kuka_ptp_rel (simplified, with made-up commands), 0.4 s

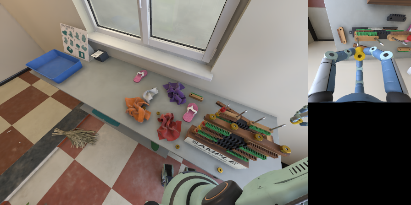R joints 53 30 80 10 68 -96, 340 -425 308, 1 7 -100, 77 64 5, 24, tips 0 -20 146, 18 9 146, -17 9 146. Torso joints 277. Base. Camera 41 220 774, 54 8 -84, 14 -99 0

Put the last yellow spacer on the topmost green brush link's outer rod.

PTP_REL {A1 -0.36, A2 2.12, A3 1.36, A4 -0.04, A5 -2.78, A6 -0.11}
GRIP(8.9)
